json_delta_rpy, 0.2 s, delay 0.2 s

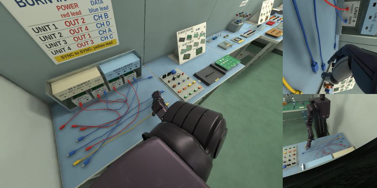R 288 -435 907, -11 -73 -67, 99 -15 0, 15, tips 13 20 104, 12 59 106, 5 36 62, -8 33 56, -18 32 50. Base. Head -45 55. Camera 100 -54 1525, 41 -40 -82, -71 -71 0

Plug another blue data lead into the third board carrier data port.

{"arm": {"position": {"x": -1.0, "y": -2.3, "z": -8.3}, "rotation": {"roll": 0.0, "pitch": -0.1, "yaw": -1.0}}}
